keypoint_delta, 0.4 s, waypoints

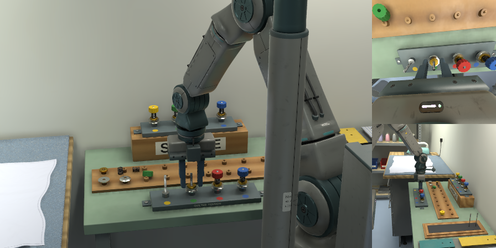R 2 741 1350, 0 100 0, 99 0 14, 31. Base. Camera 791, -1 40 92, 100 2 0

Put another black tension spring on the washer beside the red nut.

R446489554545502460532492498 B500500500
